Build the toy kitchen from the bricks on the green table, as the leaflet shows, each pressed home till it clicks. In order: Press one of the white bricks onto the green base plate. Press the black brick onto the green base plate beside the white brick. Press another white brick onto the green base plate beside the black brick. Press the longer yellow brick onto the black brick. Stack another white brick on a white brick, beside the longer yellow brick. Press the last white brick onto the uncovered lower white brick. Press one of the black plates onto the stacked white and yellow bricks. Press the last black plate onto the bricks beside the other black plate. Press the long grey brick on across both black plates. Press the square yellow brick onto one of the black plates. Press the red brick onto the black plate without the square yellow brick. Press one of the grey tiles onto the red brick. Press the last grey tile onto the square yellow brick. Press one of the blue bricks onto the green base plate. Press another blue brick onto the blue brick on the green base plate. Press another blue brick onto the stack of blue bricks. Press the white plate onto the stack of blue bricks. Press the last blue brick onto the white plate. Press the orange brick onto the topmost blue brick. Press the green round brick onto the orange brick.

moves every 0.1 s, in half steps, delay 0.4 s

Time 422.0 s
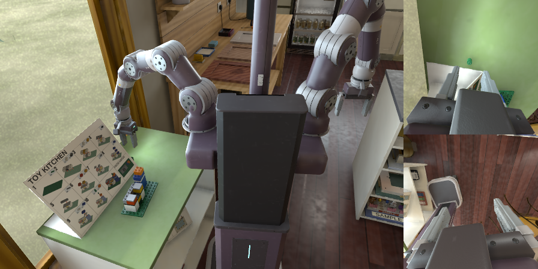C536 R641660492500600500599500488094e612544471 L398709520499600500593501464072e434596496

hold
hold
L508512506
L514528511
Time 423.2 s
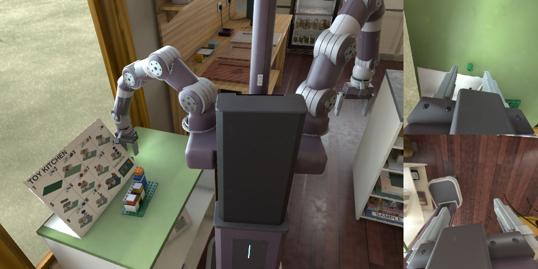C536 R641660492501600500599500488094e612544471 L398723520500600500593500464042e431608498

hold
hold
L505478506
L509454512502500501500
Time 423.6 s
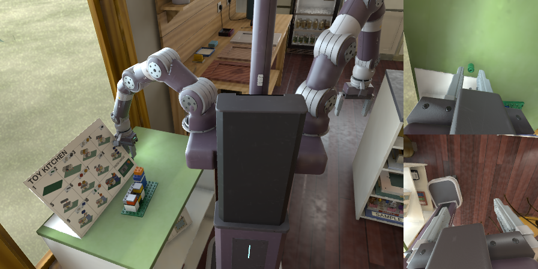C536 R641660492501600500599500488094e612544471 L397725519500600500593499464030e431611497

L508432509
L506422502500500500540
L499440492498500499540
L494466485498500499540
L493486490498500499524
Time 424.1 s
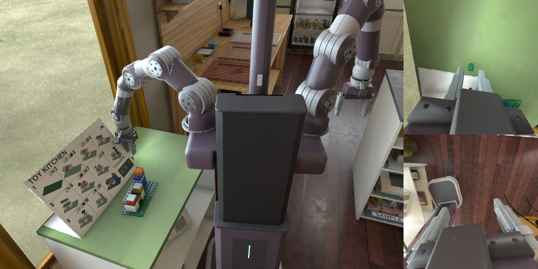C536 R641660492501600500599499488094e612544471 L398719521500600500593500464030e433603498

L496496495
hold
hold
hold
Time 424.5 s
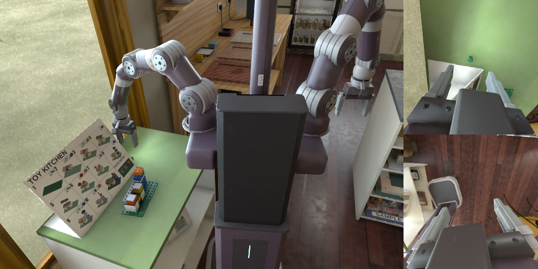C536 R641660492501600500599500488094e612544471 L398708520500600500593500464088e434596496

hold
L509510504503500500500
L514528511
L510556510
L502574504500502500460
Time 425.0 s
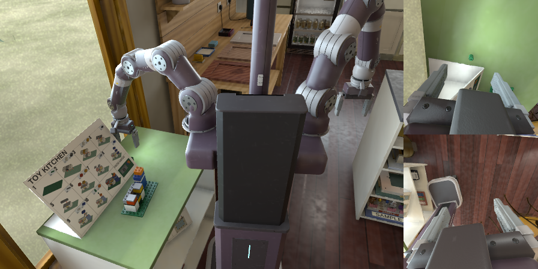C536 R641660492501600500599499488094e612544471 L397708519500600499593500464094e433596496

L493564492500502500460
L488542486502500501460
L491520488502500501476
hold
